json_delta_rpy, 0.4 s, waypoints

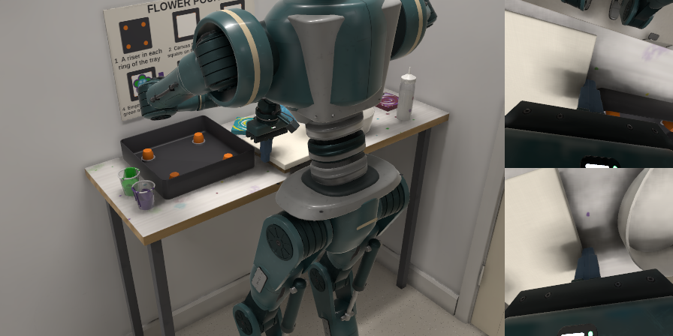R 302 -255 36, 0 -3 -100, 1 -100 3, 0. L 289 -35 33, 9 3 -100, -3 100 2, 0. Base. Camera -763 720 758, 71 -48 -51, -57 -82 -3

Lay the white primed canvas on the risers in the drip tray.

{"right": {"position": {"x": 0.0, "y": 8.8, "z": 27.0}, "rotation": {"roll": 1.3, "pitch": 0.0, "yaw": 0.4}}, "left": {"position": {"x": 0.8, "y": -7.6, "z": 28.0}, "rotation": {"roll": -1.3, "pitch": -0.1, "yaw": -0.1}}, "base": {"forward": 0.1, "left": -0.1, "turn_left": 0.0}}
